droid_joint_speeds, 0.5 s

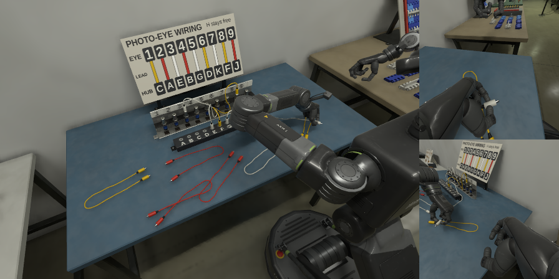R joints 94 83 -78 98 123 -68 -6, 433 -349 162, -22 42 -88, 89 46 0, 9, tips 17 30 107, 18 64 107, 7 44 74, -10 40 66, -21 39 60. L joints 101 20 -105 102 104 -39 30, 374 -97 43, -46 -16 -87, -56 82 15, 1, tips 17 -35 106, 18 -58 108, 6 -45 62, -10 -43 56, -22 -42 51. Torso joints 242. Base. Camera -118 625 785, 63 -24 -74, -41 -91 -6

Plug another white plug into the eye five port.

[0.00, 0.00, 0.00, 0.00, 0.00, 0.00, 0.00, 0.90, 0.000, 0.000, 0.000, 0.000, 0.000, 0.000, 0.000, 0.000, 0.000, 0.000, 0.000, 0.000, 0.000, 0.000, 0.000, 0.21, 0.20, -0.05, 0.10, -0.10, -0.14, -0.25, 1.00, 0.000, 0.000, 0.000, 0.000, 0.000, 0.000, 0.000, 0.000, 0.000, 0.000, 0.000, 0.000, 0.000, 0.000, 0.000, 0.002, 0.000, 0.000, 0.000]
